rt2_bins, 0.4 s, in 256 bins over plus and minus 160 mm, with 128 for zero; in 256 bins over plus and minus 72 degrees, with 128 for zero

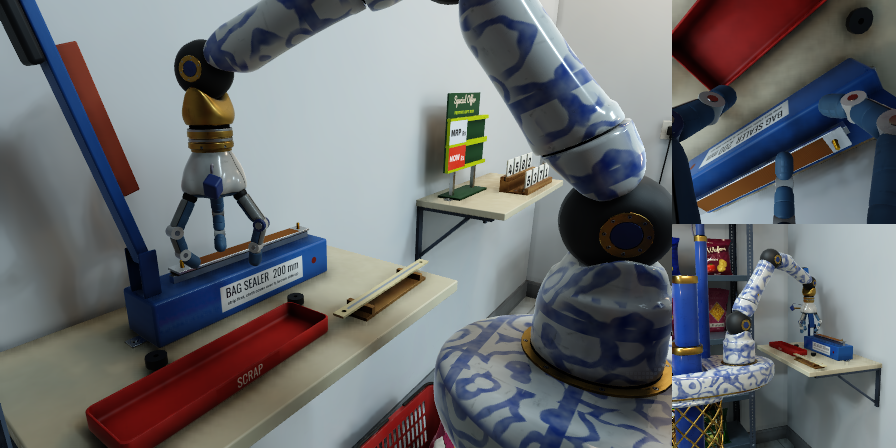R 513 201 971, -1 1 -100, 91 40 0, 73, tips 0 -52 147, 35 20 143, -35 21 143. Base. Camera -2 558 1194, 61 -74 -29, -77 -64 -1

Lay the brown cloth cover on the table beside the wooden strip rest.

0 142 109 127 128 128 118 152 128 136 122 127 127 129 129 128 129 128 128 128
